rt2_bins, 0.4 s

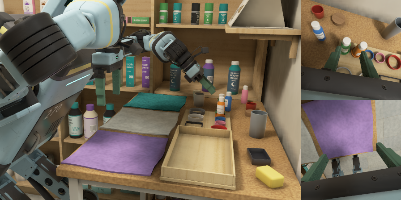R 340 -135 181, 0 0 -100, 0 -100 0, 110. L 613 287 116, 71 0 -70, 2 -100 1, 43. Base. Camera 620 -892 397, -20 94 -27, 98 22 2

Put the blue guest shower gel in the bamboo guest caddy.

0 128 128 128 128 128 128 0 142 194 120 128 127 147 144 128 128 128
